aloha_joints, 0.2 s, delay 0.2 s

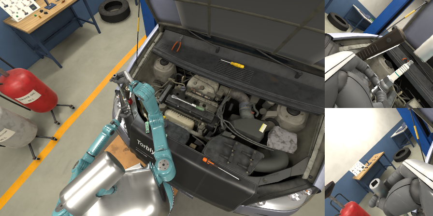R joints 81 12 -1 108 40 -100 91, 555 -153 1394, 40 89 -19, 90 -42 -7, 0, tips 9 52 118, 19 38 118, 6 47 62. L joints 56 5 -62 73 47 -11 89, 577 -171 1003, -4 -100 -7, -99 3 10, 2, tips 18 -34 106, 19 -57 108, 7 -45 63. Torso joints 303. Base. Camera -35 -241 2006, 46 -13 -88, -38 -92 -7
[0.973, 0.094, -1.086, 1.268, 0.813, -0.196, 1.560, 0.02, 0.018, -0.034, 0.106, 0.019, -0.057, 0.108, 0.007, -0.045, 0.063, 1.415, 0.206, -0.017, 1.889, 0.696, -1.752, 1.597, 0.00, 0.009, 0.052, 0.118, 0.019, 0.038, 0.118, 0.006, 0.047, 0.062, 0.303, 0.000, 0.000, 0.000]

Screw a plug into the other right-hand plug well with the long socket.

[0.954, 0.099, -1.052, 1.310, 0.784, -0.254, 1.572, 0.00, 0.019, -0.040, 0.103, 0.020, -0.051, 0.105, 0.007, -0.045, 0.063, 1.416, 0.207, -0.017, 1.889, 0.696, -1.752, 1.596, 0.00, 0.019, 0.079, 0.101, 0.022, 0.023, 0.108, 0.006, 0.046, 0.063, 0.303, 0.000, 0.000, 0.000]
